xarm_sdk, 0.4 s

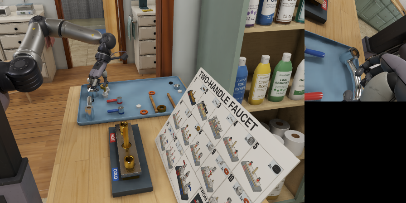R 151 -410 966, 1 -2 -100, -76 65 -2, 18, tips 14 18 91, 14 61 91, 5 37 62, -8 34 56. Base. Camera -793 -450 1438, 85 -16 -50, -19 -98 -1
arm.set_servo_cartesian([150.8, -409.9, 966.1, -178.6, -0.5, -130.3])
arm.set_gripper_position(190)
arm.move_thumb(13.9, 18.1, 90.8)
arm.move_index(14.1, 60.9, 91.4)
arm.move_middle(5.4, 36.6, 62.0)
arm.move_ring(-8.5, 33.8, 55.6)
base.move(0.0, 0.0, 0.0)

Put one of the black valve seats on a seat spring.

arm.set_servo_cartesian([206.1, -360.7, 912.9, -180.1, 0.0, -150.7])
arm.set_gripper_position(191)
arm.move_thumb(14.0, 18.4, 90.8)
arm.move_index(14.1, 60.4, 91.4)
arm.move_middle(5.4, 36.6, 61.6)
arm.move_ring(-8.5, 33.9, 54.8)
base.move(-0.3, 0.0, 0.0)
